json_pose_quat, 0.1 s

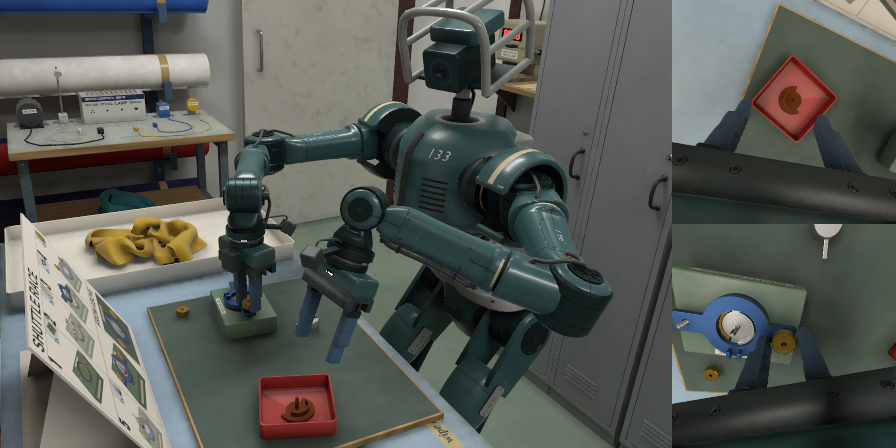R 504 22 80, 0 2 -100, -28 96 2, 30. L 495 289 152, 36 5 -93, 14 -99 0, 70. Base. Camera 847 957 659, -45 -80 -39, -88 48 3
{"right": {"position": [0.504, 0.022, 0.080], "rotation": [0.001, 0.144, -0.990, -0.010], "gripper": 0.030}, "left": {"position": [0.495, 0.289, 0.152], "rotation": [0.012, -0.981, -0.067, -0.184], "gripper": 0.070}, "base": [0.000, 0.000, 0.000]}

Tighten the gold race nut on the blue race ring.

{"right": {"position": [0.504, 0.021, 0.080], "rotation": [0.000, 0.325, -0.946, -0.009]}}
